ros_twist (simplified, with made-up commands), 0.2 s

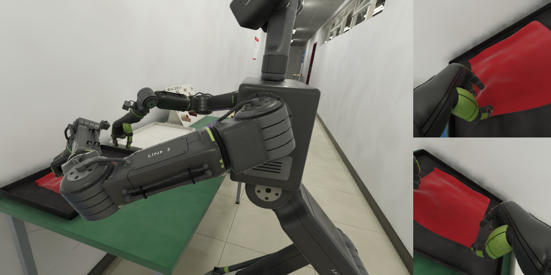R 565 -131 892, 0 14 -99, 99 -11 -2, 24, tips 15 20 125, 15 74 126, 6 43 74, -10 40 66, -21 39 60. L 620 61 833, -2 -14 -99, -100 4 2, 23, tips 15 -21 125, 15 -73 125, 6 -44 74, -10 -40 66, -21 -39 60. Base. Camera 71 618 1235, 18 -93 -33, -98 -21 6

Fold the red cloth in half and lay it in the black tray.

right_twist: {linear: {x: 0.072, y: 0.007, z: -0.133}, angular: {x: 0.06, y: 0.03, z: -0.06}}
right_gripper: {position: 0.024}
right_thumb: {thumb_x: 0.000, thumb_y: 0.000, thumb_z: 0.000}
right_index: {index_x: 0.000, index_y: 0.000, index_z: 0.000}
right_middle: {middle_x: 0.000, middle_y: 0.000, middle_z: 0.000}
right_ring: {ring_x: 0.000, ring_y: 0.000, ring_z: 0.000}
right_little: {little_x: 0.000, little_y: 0.000, little_z: 0.000}
left_twist: {linear: {x: -0.009, y: -0.014, z: -0.013}, angular: {x: -0.09, y: 0.02, z: -0.33}}
left_gripper: {position: 0.023}
left_thumb: {thumb_x: 0.000, thumb_y: 0.000, thumb_z: 0.000}
left_index: {index_x: 0.000, index_y: 0.000, index_z: 0.000}
left_middle: {middle_x: 0.000, middle_y: 0.000, middle_z: 0.000}
left_ring: {ring_x: 0.000, ring_y: 0.000, ring_z: 0.000}
left_little: {little_x: 0.000, little_y: 0.000, little_z: 0.000}
cmd_vel: {linear: {x: 0.000, y: 0.000}, angular: {z: 0.00}}
